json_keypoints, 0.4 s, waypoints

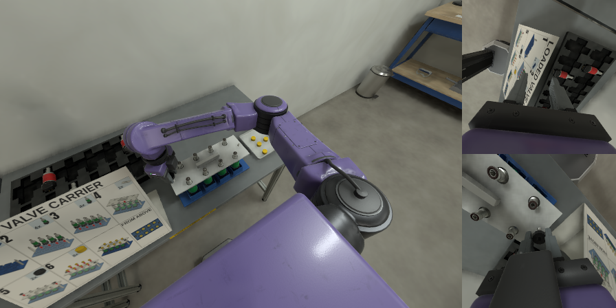R 442 0 150, 1 0 -100, -77 64 0, 27. L 460 420 330, 0 0 -100, 98 20 0, 45. Base. Head -33 56. Camera 110 -38 668, 47 -30 -83, -54 -84 0
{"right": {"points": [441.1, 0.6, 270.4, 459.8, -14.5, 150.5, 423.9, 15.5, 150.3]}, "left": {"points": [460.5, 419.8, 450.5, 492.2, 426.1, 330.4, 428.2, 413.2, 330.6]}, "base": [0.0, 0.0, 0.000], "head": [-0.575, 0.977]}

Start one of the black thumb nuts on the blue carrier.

{"right": {"points": [440.9, 0.4, 251.9, 449.7, -6.1, 131.9, 433.9, 7.0, 131.8]}, "left": {"points": [460.7, 419.8, 450.6, 492.4, 426.2, 330.5, 428.3, 413.3, 330.7]}}
